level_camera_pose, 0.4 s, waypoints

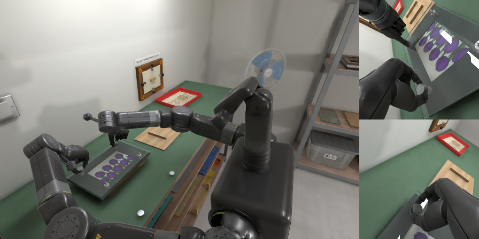R -308 576 766, -22 97 5, 23 0 97, 9, tips 14 30 124, 16 64 126, 6 45 63, -10 43 56, -22 42 51. L -400 576 587, -20 97 12, -47 1 -88, 9, tips 16 -31 124, 15 -65 125, 6 -45 62, -10 -43 55, -22 -42 51. Base. Camera 652, 1 50 87, 100 -1 0
R423644441478597505523500597009t500500500i500500500m500500500r500500500l500500500 L400644397480597512453501412009t500500500i500500500m500500500r500500500l500500500 B500500500

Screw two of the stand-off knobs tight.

R423643441478597506528500596014t500497499i500503500m500499500 L400644397479597512449500414013t500503499i500497499l501501501
